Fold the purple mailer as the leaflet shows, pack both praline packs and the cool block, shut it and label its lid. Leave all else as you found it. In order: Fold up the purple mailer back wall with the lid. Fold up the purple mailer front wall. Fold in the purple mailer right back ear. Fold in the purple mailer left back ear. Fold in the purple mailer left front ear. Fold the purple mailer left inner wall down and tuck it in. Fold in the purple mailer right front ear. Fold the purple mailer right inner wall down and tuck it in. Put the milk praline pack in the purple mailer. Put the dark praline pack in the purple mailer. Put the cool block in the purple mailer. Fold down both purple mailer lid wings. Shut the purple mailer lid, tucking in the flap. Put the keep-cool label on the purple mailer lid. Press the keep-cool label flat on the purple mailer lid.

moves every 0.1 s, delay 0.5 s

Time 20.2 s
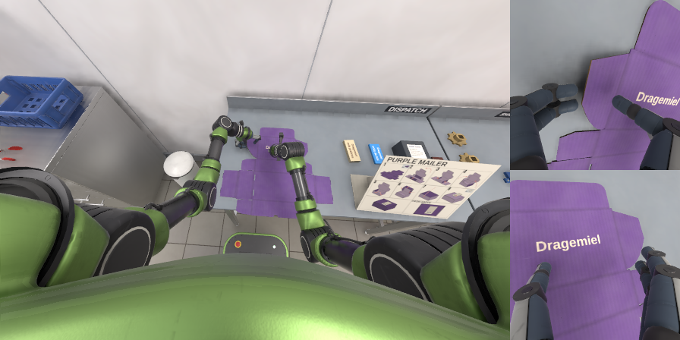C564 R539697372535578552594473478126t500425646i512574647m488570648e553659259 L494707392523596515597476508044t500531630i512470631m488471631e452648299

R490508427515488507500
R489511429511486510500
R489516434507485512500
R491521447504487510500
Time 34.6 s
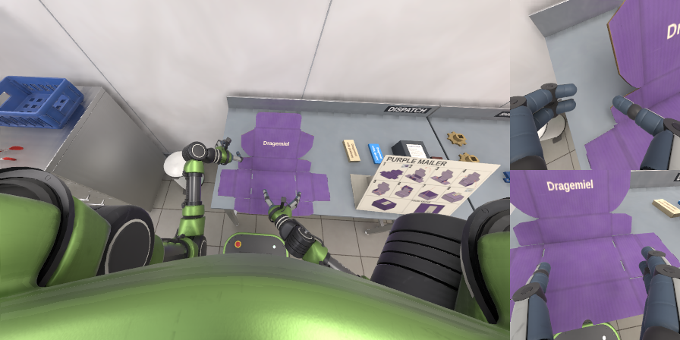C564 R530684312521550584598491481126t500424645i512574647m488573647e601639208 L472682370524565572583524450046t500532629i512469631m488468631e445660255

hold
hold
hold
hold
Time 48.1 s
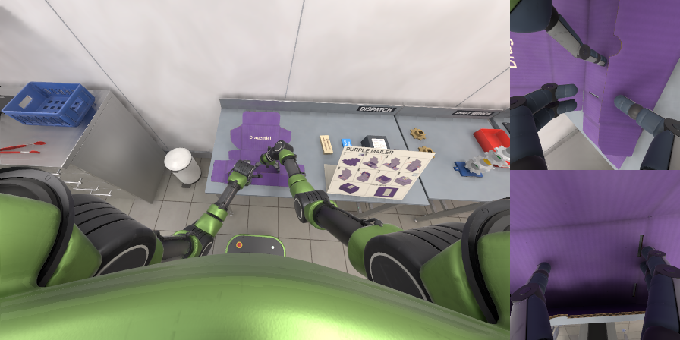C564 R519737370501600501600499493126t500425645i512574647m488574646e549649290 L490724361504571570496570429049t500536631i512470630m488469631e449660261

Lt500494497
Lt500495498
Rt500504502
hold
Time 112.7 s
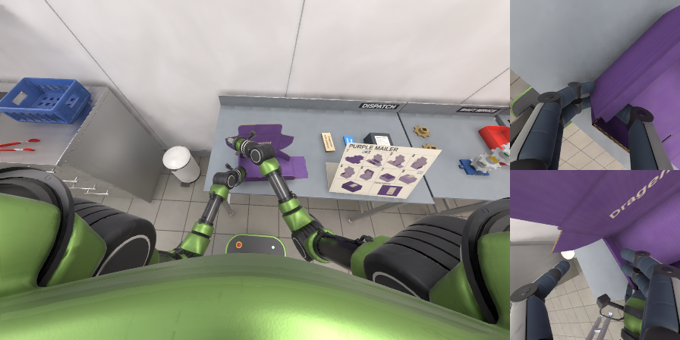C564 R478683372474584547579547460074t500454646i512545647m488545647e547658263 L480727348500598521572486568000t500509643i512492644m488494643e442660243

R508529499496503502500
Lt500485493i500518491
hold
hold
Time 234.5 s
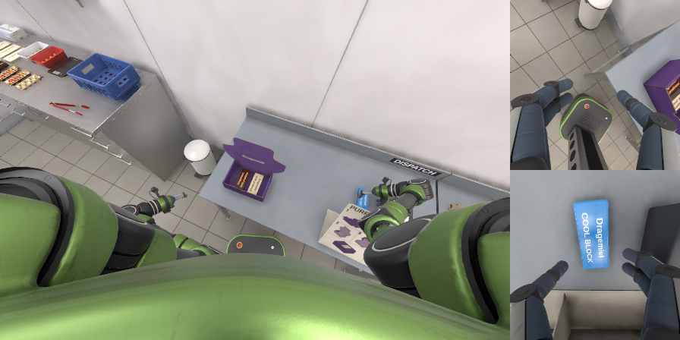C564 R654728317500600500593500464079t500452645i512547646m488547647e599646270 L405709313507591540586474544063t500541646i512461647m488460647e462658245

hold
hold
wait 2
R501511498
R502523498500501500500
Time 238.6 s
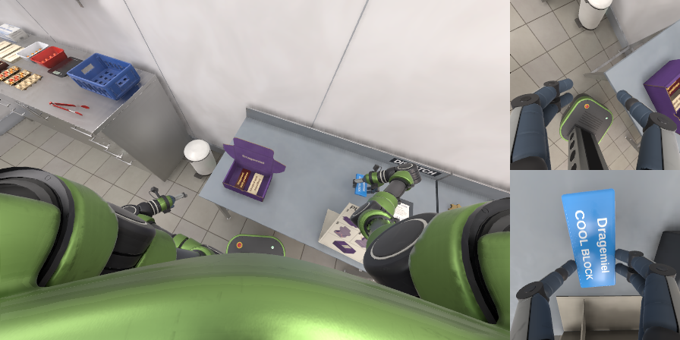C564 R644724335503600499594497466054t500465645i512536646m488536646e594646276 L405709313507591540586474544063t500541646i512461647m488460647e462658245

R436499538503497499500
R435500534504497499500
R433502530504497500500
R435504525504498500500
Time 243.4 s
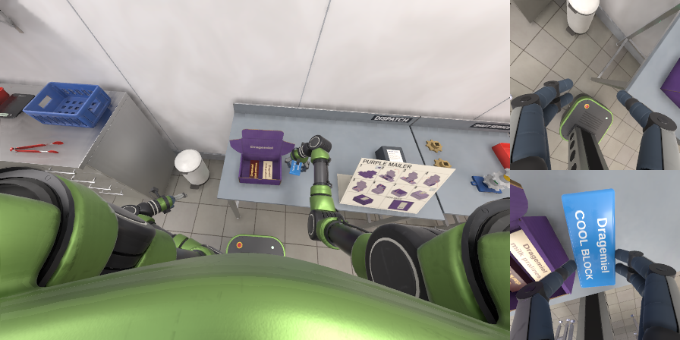C564 R555717361506600495595493471054t500465645i512536646m488536646e560656273 L405709313507591540586474544063t500541646i512461647m488460647e463658245

R432500501504488504500
R447518511503491504500
R466538520502494503500
R484556519
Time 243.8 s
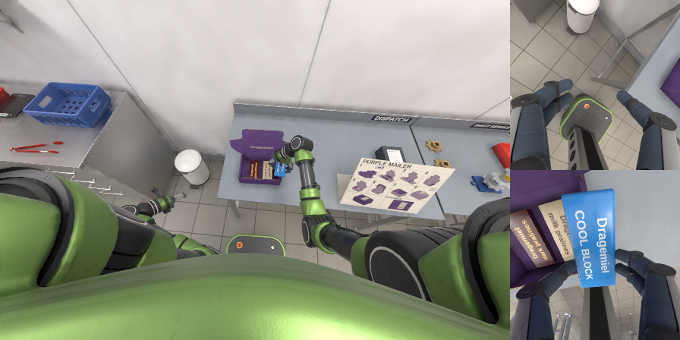C564 R532712357504600496598495479054t500465645i512536646m488536646e554657270 L405709313507591540586474544063t500541646i512461647m488460647e463658245

R495563512
R501553504
R503535500501500500500
R503518500
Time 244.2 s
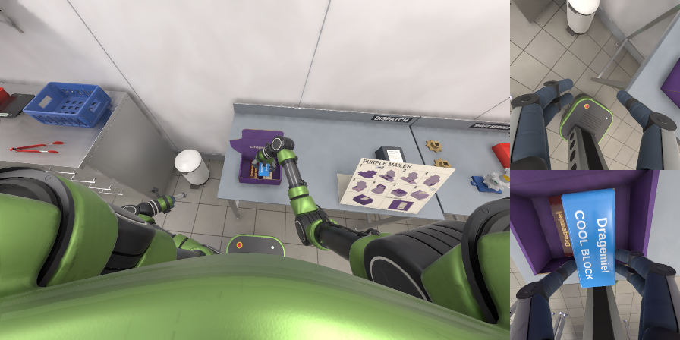C564 R512714359501600499600499491054t500465645i512536646m488536646e550656272 L405709313507591540586474544063t500541646i512461647m488460647e463658245

R502509499
R501504499
hold
hold
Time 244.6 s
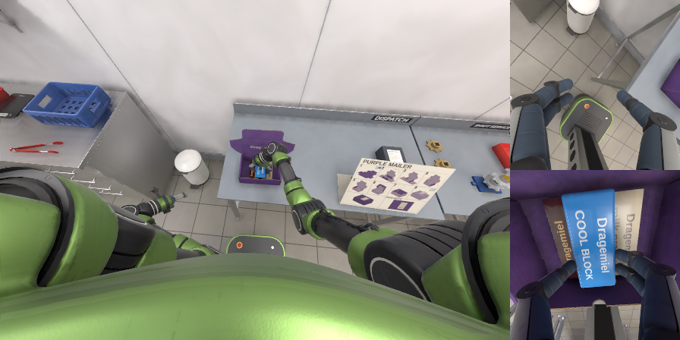C564 R509732363500600499600500493054t500465645i512536646m488536646e547653280 L405709313507591540586474544063t500541646i512461647m488460647e463658244

hold
hold
hold
R501499499
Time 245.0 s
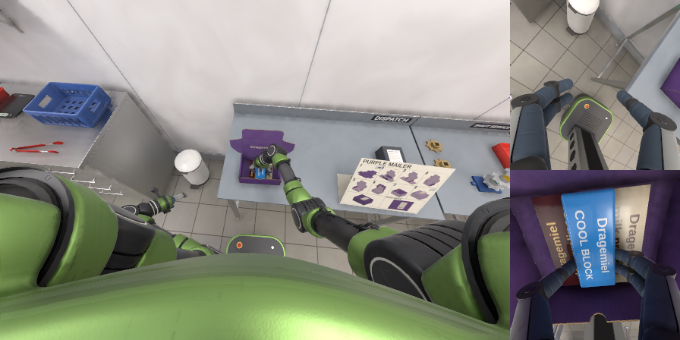C564 R509735363500600500600500493054t500465645i512536646m488536646e547652282 L405709313507591540586474544063t500541646i512461647m488460647e463658245

hold
R502500499
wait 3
Rt500506499i500494499m500494499
Rt500502500i500498500m500498500
Rt500499500i500501500m500501500
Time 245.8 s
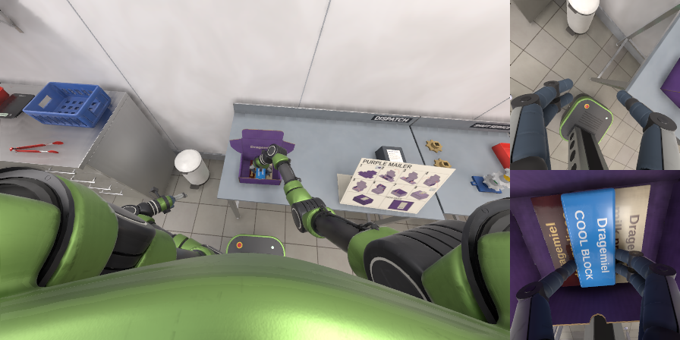C564 R509736363500600500600500493054t500465645i512536646m488536646e547652282 L405709313507591540586474544063t500541646i512461647m488460647e463658245

Rt500498500i500502500m500502500
Rt500497500i500504500m500504500
Rt500496500i500505500m500505500
Rt500496500i500503500m500503500
R500499499
Rt500498500
hold
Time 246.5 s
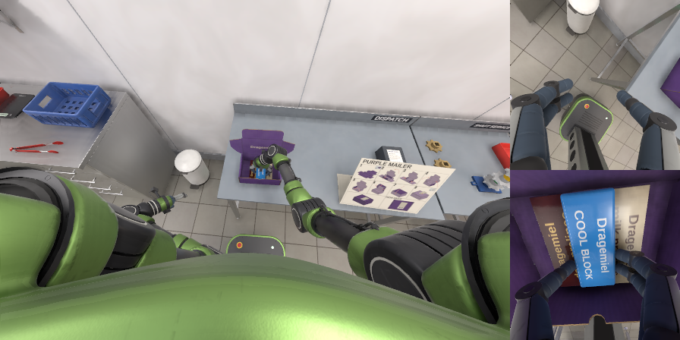C564 R510736363500600500600500493057t500463645i512537646m488537646e547652282 L405709313507591540586474544063t500541646i512461647m488460647e463658245

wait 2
R501497499
R501487499
R501478499
R501479499
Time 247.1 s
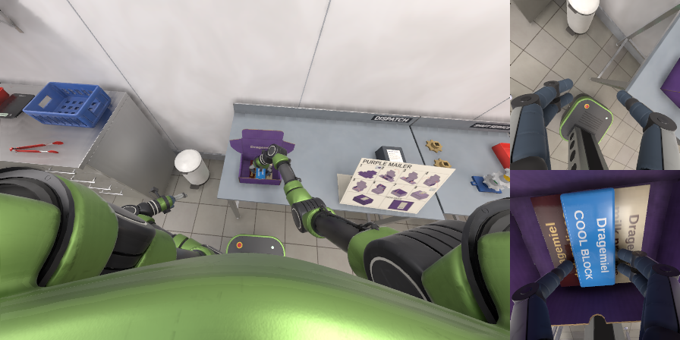C564 R509736363500600500600500493065t500458645i512540646m488541646e547652282 L405709313507591540586474544063t500541646i512461647m488460647e463658245

R501486499
hold
R500498499
hold
hold
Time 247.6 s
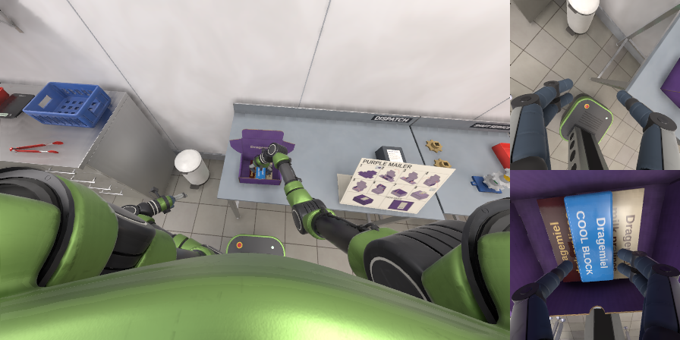C564 R510732363500600500600500493065t500458645i512540646m488541646e547653281 L405709313507591540586474544063t500541646i512461647m488460647e463658244

hold
R499477494t500504500i500496500m500496500 L500505519506511502500t500496500i500504500m500504500
R499457488501498500500t500512500i500488500m500488500 L501510540511522504500t500488500i500512500m500512500
R502444481505492499500i500488500m500488500 L504512557516530505500t500488500i500512500m500512500
R506448478511484498500t500512500i500488500m500488500 L509510563518532505500t500488500i500512500m500512500
R509461487517475496500t500512500i500488500m500488500 L515507564519532504500t500492500i500508500m500508500
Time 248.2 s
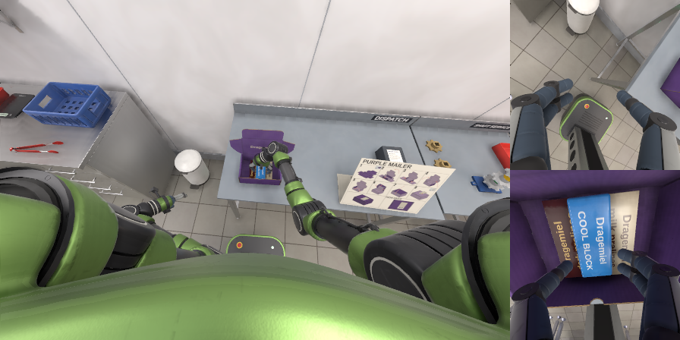C564 R510729363500600500600500493065t500458645i512540646m488541646e547653280 L405709313507591540586474544063t500541646i512461647m488460647e463658245

R511474499523467495500t500502500i500498500m500498500 L520503564519532503500t500496499i500503499m500503499
R510483511526462495500t500505499i500495499m500495499 L526499562519531502500t500497500i500503500m500503500
R507486517527459495500t500501500i500499500m500499500 L530496561519529501500i500501500m500501500
R503485520528459496500t500504499i500497499m500496499 L535493557519528499500t500496499i500503500m500503500
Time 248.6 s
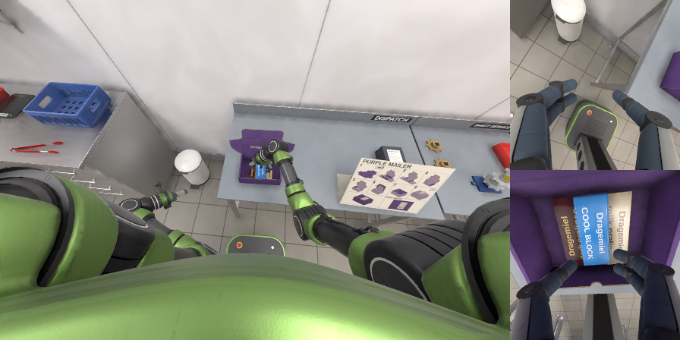C564 R509719360500600502600500495048t500467645i512532647m488532647e548655275 L405712323512588546593474525046t500532646i512469647m488468647e455660247

R499483520529459496500t500501501i500498501m500498501 L539491554519527498500t500499500i500501500m500501500
R496482519530460496500t500501500i500499500m500499500 L543487550519526497500t500497499i500502499m500503499
R493479517531460495500t500504499i500497499m500497499 L546485547519525497500t500499500i500503500m500503500
R491477513531460495500t500501500i500499500m500499500 L548482543518524496500i500501500m500501500
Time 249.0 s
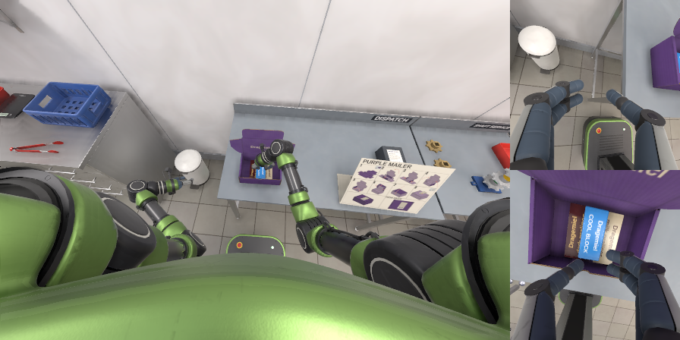C564 R512709359501597525596493526033t500475645i512524646m488525647e551658267 L412714344528578557596477485032t500525645i512476646m488475646e442660257

R490477510530460495500t500503499i500497499m500497499 L551480540518523495500t500496499i500503500m500503500
R489477505529459495500t500499501i500501501m500500501 L553478536517523494500t500500501i500500501m500500501
R489477501529459494500t500503500i500498500m500498500 L555478533517522494500t500497500i500502500m500503500
R490478497529459493500t500500501i500500501m500500501 L556479530515520493500t500500501i500501500m500501500
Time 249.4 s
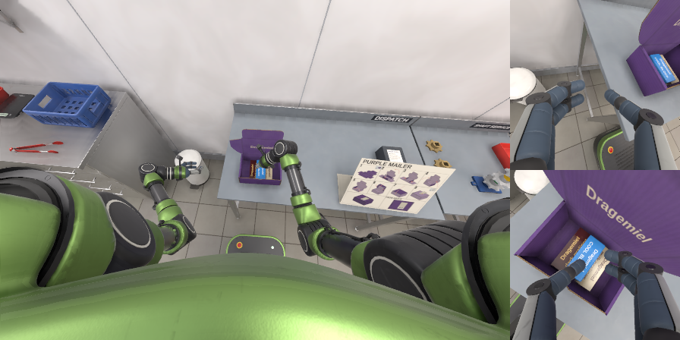C564 R512704366488585551575474561027t500477645i512522647m488522647e552658264 L424711362547565560586482452028t500523645i512478646m488477646e433658270

R492478494529459492500t500499500 L554481527513517494500t500501500i500501500m500501500
R494479492529460491500m500501500 L540486518509511495500m500499500
R495479491530460491500t500499500 L523492509
R498480492531461489500 L509497502502502499500
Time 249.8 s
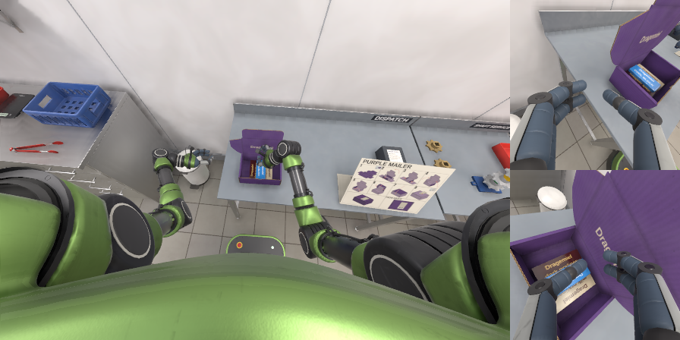C564 R508696371465566567541447574023t500480644i512520646m488520646e552658263 L440705376566550556569490428023t500520645i512480646m488480646e430654284

R501482493532462488500 Li500499500
R505485494532464486500
R509487494532465485500
R514491494531465483500
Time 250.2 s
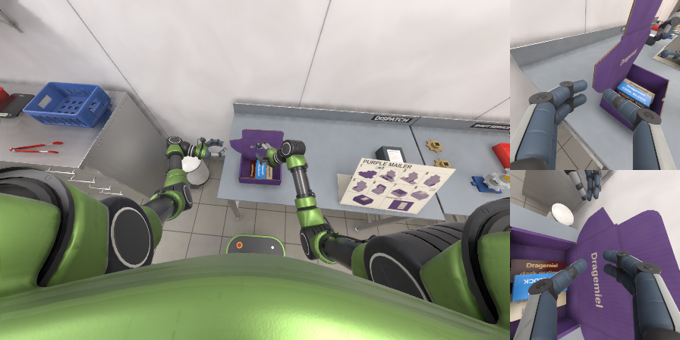C564 R505689370439549563503422563023t500479645i512520647m488520647e553659261 L458699385580537548553498415023t500521645i512480646m488481646e430648296

R518494493531465481500
R523498493530465479500
R526500493529466477500
R531504495528467475500
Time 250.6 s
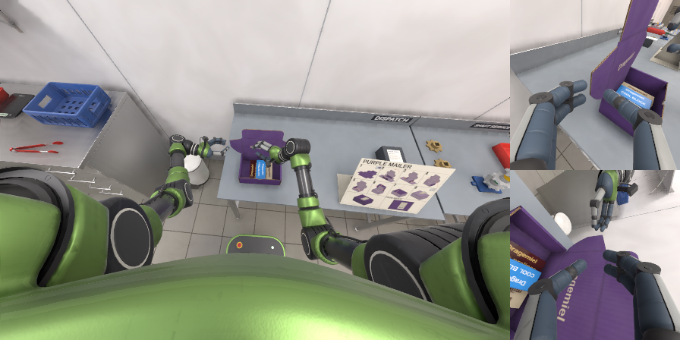C564 R504683368421539548471408527024t500479645i512520647m488520646e554659261 L460698386581535547551498414024t500521645i512480647m488480647e431647298

R535505497527467473500
R542504502526468470500
R548502509525470469500
R554497518522474469500
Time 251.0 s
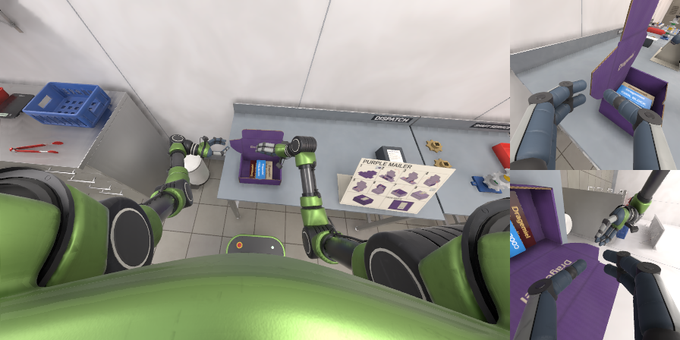C564 R509680365414542528451415480024t500479645i512520647m488520646e555659261 L460698386581535547551498414024t500521645i512480647m488480647e431647298

R558494526520478470500
R559493532516481472500
R558498536513483473500
R552509536510484474500
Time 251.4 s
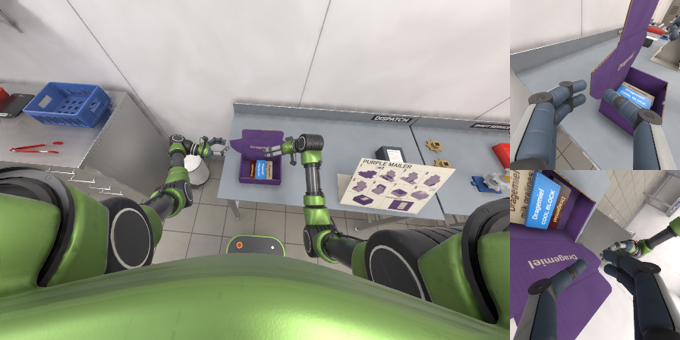C564 R520682364422561513446443438024t500479645i512520647m488520646e555659262 L460698386581535547551498414024t500521645i512480647m488480647e431647298

R544520533507484476500
R529519522504488483500
R516512511
R506504503501498496500
